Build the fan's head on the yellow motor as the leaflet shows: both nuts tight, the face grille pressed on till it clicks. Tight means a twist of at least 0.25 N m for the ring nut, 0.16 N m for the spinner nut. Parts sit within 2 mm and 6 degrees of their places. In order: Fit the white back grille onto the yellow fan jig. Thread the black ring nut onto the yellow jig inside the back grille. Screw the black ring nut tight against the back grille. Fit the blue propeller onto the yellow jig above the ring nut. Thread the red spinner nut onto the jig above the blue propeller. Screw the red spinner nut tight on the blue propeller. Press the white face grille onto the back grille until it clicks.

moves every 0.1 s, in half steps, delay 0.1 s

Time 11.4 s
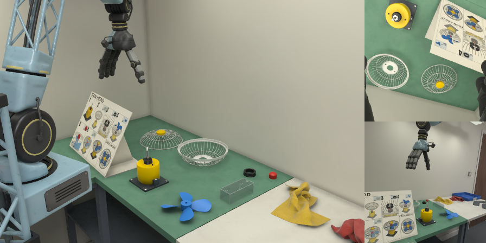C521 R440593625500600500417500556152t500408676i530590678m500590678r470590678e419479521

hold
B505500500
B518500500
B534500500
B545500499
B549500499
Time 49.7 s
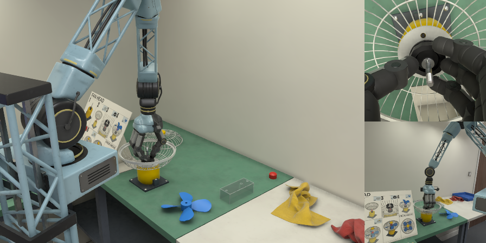C521 R463671608496600499407496464029t500479672i530517674m500531677r470517674e468499557

R495508497498604501500t500503500i500505503m500491500r500506503
R496510498498606501500t500499501i500507503m500494500r500507503
R494510499500606500500t500497501i500506502m500496500r500506502
R496510501499604498500t500496502i500505501m500497500r500505501
R497510500498604501500t500496502m500499500
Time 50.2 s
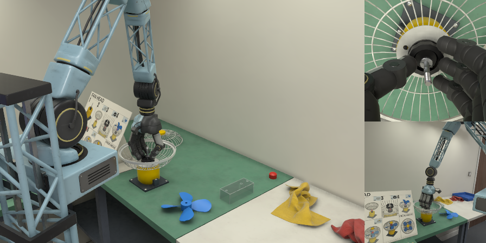C521 R462671607497600503418496558028t500476673i530524677m500528678r470524677e456495562

R497512500498606501500t500496502i500503500r500503500
R499512498500606500500
R497512500500604500500t500495502
R497512500501604502500i500501500m500501500
R497512500501604502500
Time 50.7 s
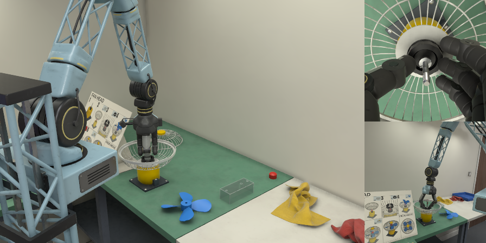C521 R462671608500600504502496600029t500475674i530527678m500527678r470527677e442494568

R497512500502606499500t500495502
R496512501502606499500r500501500e439512536
R496512501502604499500
R498512501500604500500
R498512501500604500500
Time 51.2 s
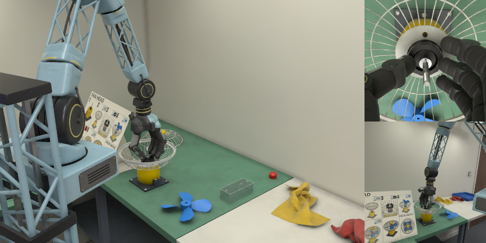C521 R461671608503600502584497553029t500476673i530528678m500528677r470528677e427496574

R497512503500606497500
R497512503500606497500
R498512501500602497500
R500512503499600498500
R500512503499598498500
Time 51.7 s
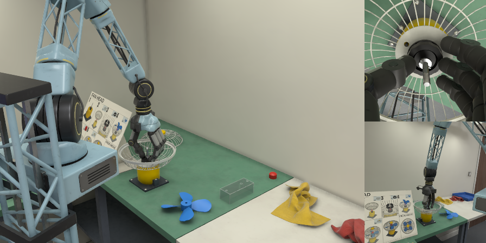C521 R461671608503600499592497460030t500476673i530528678m500528677r470528677e410501582

R500510503500596497500
R500510503500596497500e445540531
R501512502500596500500t500492502i500502500m500501500r500502500e448542531
R501512502500594500500
R501510502499594498500m500501501
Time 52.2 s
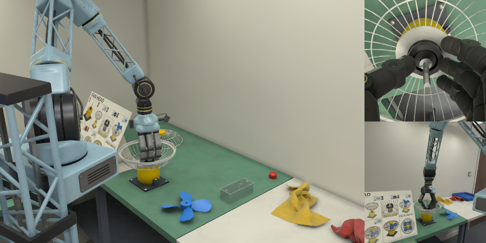C521 R461671608501600497526497403030t500475673i530529678m500529677r470529677e396509589

R501510502499592498500
R500512500500584500500
R500512500498566501500e478530520
R500510500498536501500e484524515
Re495512509
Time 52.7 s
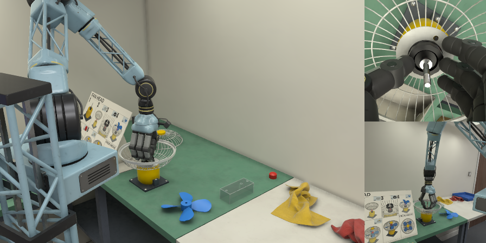C521 R462671608498600497455496411033t500474673i530530678m500529677r470530678e388516593

hold
hold
R500500500500500500500
hold
hold
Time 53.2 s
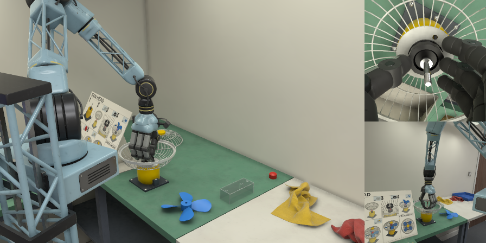C521 R462671608498600497453496412038t500469675i530530678m500530678r470530678e387517593

Rt500502500i500498500m500499500r500498500
Rt500500501i500501500m500501500r500500501
R500500500t500502500i500499500m500499500r500498500
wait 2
Rt500501500
Rt500499500i500502500m500501500r500502500
R500504500t500497500i500503500m500502500r500503500
R500510500500498500500t500494500i500506500m500505500r500506500
R500512500500482500500t500491500i500508500m500508500r500508500
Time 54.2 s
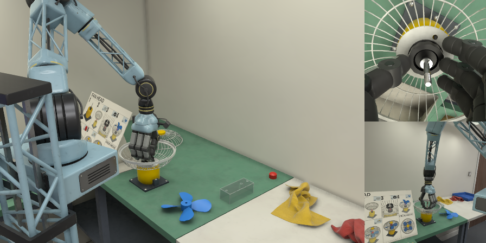C521 R462671608498600497454496412038t500468676i530531678m500529677r470530678e387517593

R500510500500458500500t500492500i500507500m500509501r500507500
R500508500500434500500m500511502
R500502500502416499500m500507501e526474484
R497498500502406499500m500502501
R497498500500406500500m500499500
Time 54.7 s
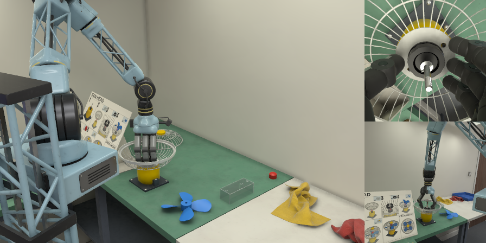C521 R462673608500600496506496400058t500460676i530538678m500541678r470538678e392514592

R500500500500406500500m500498500
R499500498500406500500
R499498498500406500500
R499498498500404500500e547474478
R502500499500402500500
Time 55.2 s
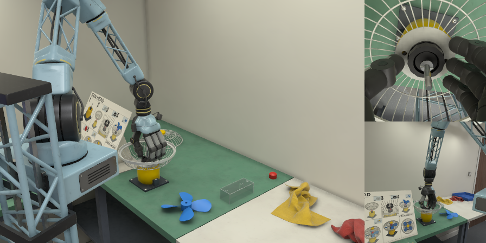C521 R461673608503600498582496443056t500459676i530538678m500539678r470538678e404505586

R500500497500398500500
R500500497500398500500
R500500497500398500500
R500498500498396501500
R502498499498396501500
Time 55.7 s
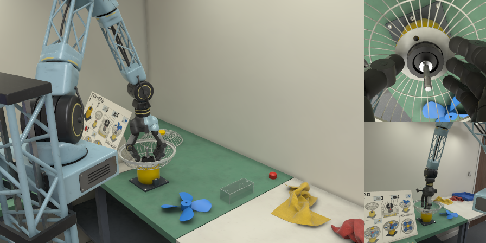C521 R461673608504600502594496535056t500459676i530538678m500539678r470538678e420498579

R502500499500398500500
R500500497500398500500
R502500499500396500500
R502500499498396501500
R502500499498398501500
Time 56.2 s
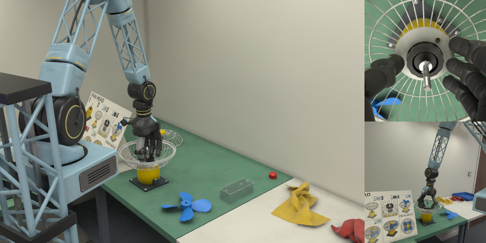C521 R461673608502600504522496597056t500459676i530538678m500539678r470538678e436496572

R503500500501398502500
R503500500501398502500
R503500500500398500500e546504481
R501500502500396500500
R500500500498396501500
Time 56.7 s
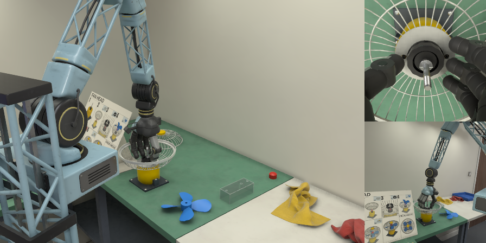C521 R462673608498600503432496573056t500459676i530538678m500539678r470538678e450496566

R502500499498398501500
R500500500500398500500e540510483
R500500503500398500500
R500500503500396500500
R501500502500396500500
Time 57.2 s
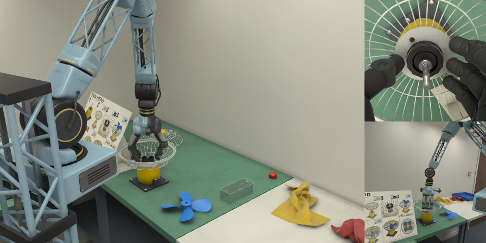C521 R462673608497600499401496484056t500459676i530538678m500539678r470538678e462498561

R500500500500398500500e540514486
R497502500500400500500
R498500501500410500500
R500500500500426500500
R500500500500458500500
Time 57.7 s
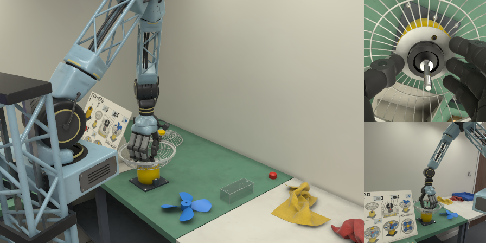C521 R462673608499600497453496412056t500459676i530538678m500539678r470538678e473502557

R500500500500486500500
hold
hold
Rt500501500i500499500m500498500r500499500
Rt500505500i500495500m500495500r500496500
R500500500500502503500
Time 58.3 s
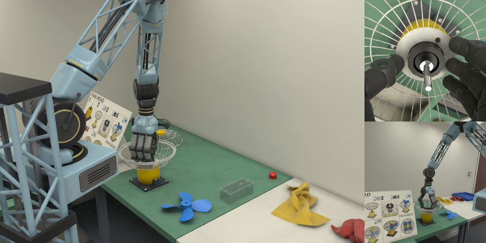C521 R462673608499600496464496407055t500460676i530538678m500538678r470538678e475503556

R500500500500506503500i500495500m500495500r500496500
R500500500500526500500t500504500i500496500m500501500r500496500
R500500500500550500500t500501500i500501500m500499500r500501500
R500500500500574500500t500514497i500494499m500492498r500494499
R502500499500592500500t500527491i500487497m500483496r500487497e455484518
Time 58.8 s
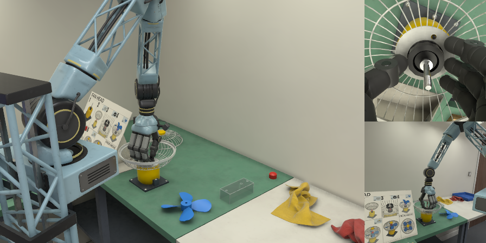C521 R462673608497600497441496420049t500464676i530533678m500536678r470534678e474502556

R500502497500602500500t500537485i500481495m500477494r500481495
R499502496500604500500t500531487i500488496m500478494r500488496
R496502495498602501500t500529489i500493498m500477495r500493498
R493504495498602501500t500520493i500497499m500480496r500501501
R495508497498602501500t500510498i500500501m500488499r500503503
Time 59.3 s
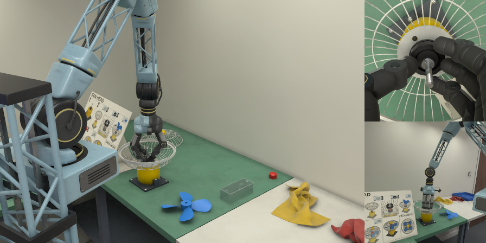C521 R463672608496600501400496502030t500478672i530518674m500531677r470516673e463498560

R493508498497602500500t500505500i500503502m500491499r500506503
R494510499497604500500t500499502i500506503m500494500r500508503
R494510499500604500500t500498502i500506502m500496500r500507502
R494510499500602500500t500497501i500505501m500497500r500505501
R496512498500602500500t500496502m500499500r500503501
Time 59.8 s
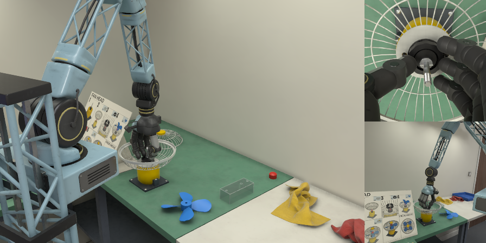C521 R462672608498600504445496584029t500476674i530524677m500529678r470525677e451495564

R494512499501602502500i500503500r500503500
R494512499501602502500t500495502
R497512500501602502500m500501500r500502500
R497512500500602500500t500495502i500501501e447512533
R496512501500602500500t500495502e441514535
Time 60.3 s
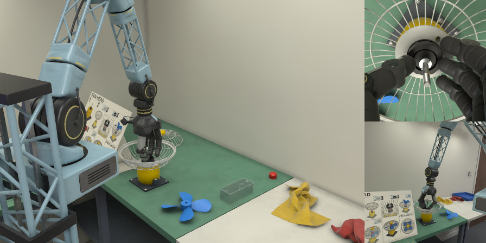C521 R462672608501600504537496593030t500475674i530527677m500528677r470528678e438495570

R496512501502602499500e442516533
R497512503502604499500
R497512503500604500500
R497512503500602500500t500494502
R497512503500602497500
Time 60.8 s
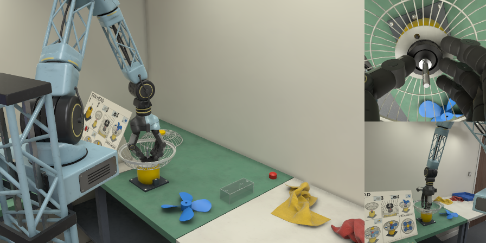C521 R461672608503600501598497521031t500475674i530528678m500529677r470529678e421498578

R497512503500600497500t500493502i500502500m500501501r500502500
R497512503499598498500
R500512503500598500500
R498512501500598500500e442538534
R498512501499596498500
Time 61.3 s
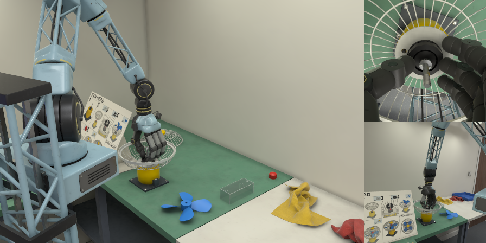C521 R461672608502600498575497434032t500474674i530530678m500529677r470530678e405504585

R500512503499594498500
R500512503500592500500
R500512500500592500500
R500512500498590501500e463540527
R499512498498582501500
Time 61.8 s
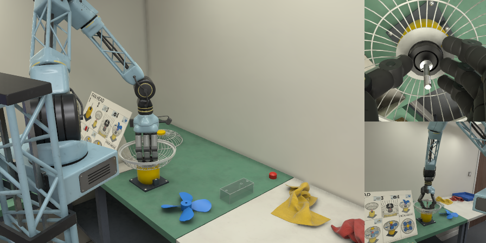C521 R462672608500600496496496400036t500470675i530530678m500530677r470530678e393512591

R499512498500562500500
R498510501500530500500
R497510500500508500500
hold
Rt500501501i500498500m500498501r500498501
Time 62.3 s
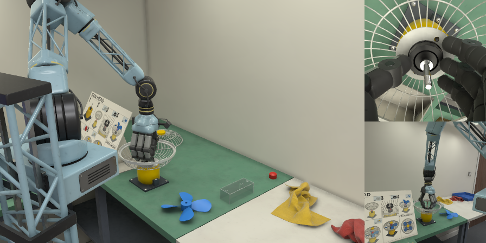C521 R462672608498600496460496409038t500469675i530530678m500530677r470530678e387517594

R500500500500500500500
Rr500498500
Rt500499500i500501500m500500501r500501500
Rt500501500i500499500m500499500r500499500
R500500500500500500500
Rt500501500
hold
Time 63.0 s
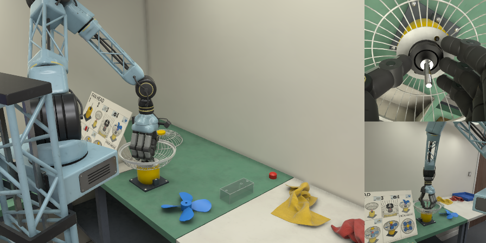C521 R462672608499600496459496409036t500470676i530528678m500530678r470528678e387517593

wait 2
R499508498500498500500t500499500i500501500r500501500
R499512498500492500500t500495500i500505500m500503500r500505500
R499512498500472500500t500491500i500509500m500507500r500509500
R500510500501450502500t500490500i500510500m500509501r500509500
R499510498501428502500t500491500m500511502
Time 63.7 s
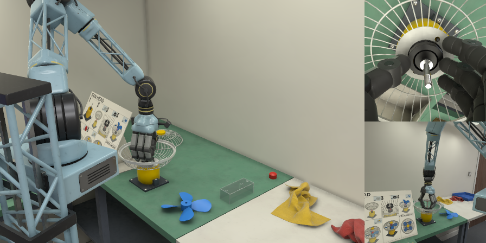C521 R462672608499600496468496405040t500467676i530532678m500529676r470532678e388517593

R499508498502414499500t500495500m500512503e530476486
R498502501502408499500t500498500m500506501e530474483
R497498500500406500500m500501500
R499500498500406500500m500498500
R499500498500404500500
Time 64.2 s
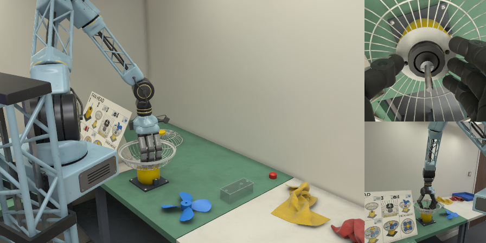C521 R461673608502600496544496410059t500459676i530539678m500541679r470538678e397510589

R499498498500404500500
R500498500500404500500
R500500500500402500500
R499500498500400500500e558478474
R500500497498400501500
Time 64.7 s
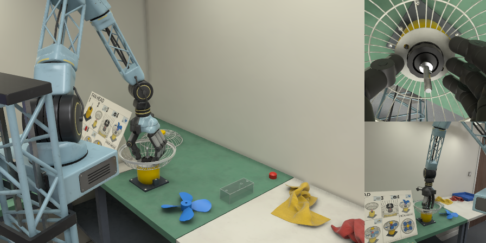C521 R461673608504600499598496480057t500459676i530539678m500539679r470538678e412502583

R500500497498398501500
R502500499501394502500
R500500497501394502500
R502498499498394501500
R500502497497394503500
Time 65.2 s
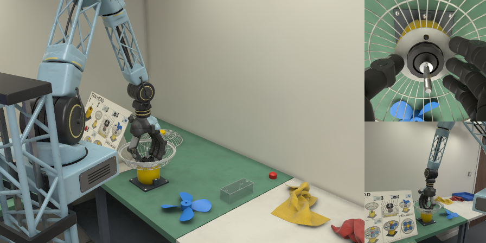C521 R461673608503600503571496571057t500459676i530539678m500539679r470538678e429497575

R500508497494396502500
R503508497494406502500
R502504499496422501500
R502502499498454501500
hold
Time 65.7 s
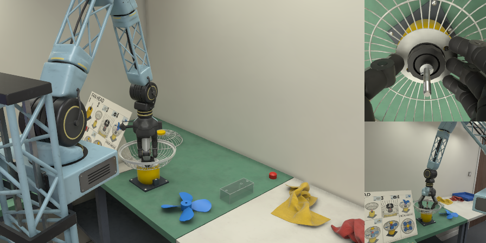C521 R461675607500600500487500599057t500459676i530539678m500539679r470538678e441497572

hold
Rt500508500i500502500m500502500r500502500
Rt500516500m500485500
R502500499500500500500m500481497
Rt500514500m500479495
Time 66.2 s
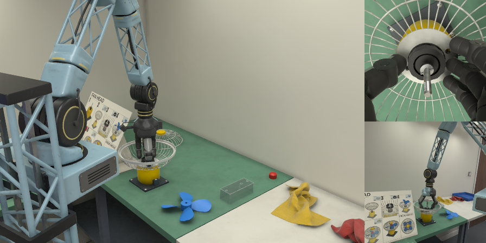C521 R461675607500600500481500598050t500465676i530540678m500538679r470539678e443497571

Rt500522498m500478495
Rt500527495
Rt500531492
Rt500535487m500477494
Rt500536484
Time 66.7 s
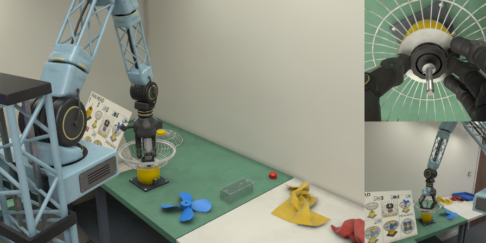C521 R462674606500600499481500598046t500470679i530540678m500540680r470540678e442497571

hold
hold
hold
R499500511
R499498511500502500500
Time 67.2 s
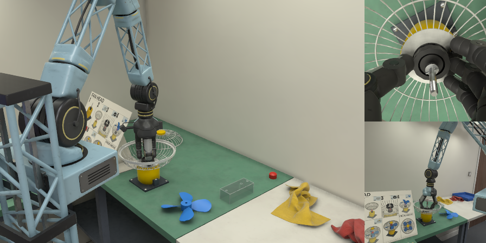C521 R462674606500600500481500598046t500473677i530540678m500543680r470540678e443497570

R499498511500508500500
R499496511500514500500
R499496511500532497500
R499498511500548497500e466500515
R497496512500546500500e470502514
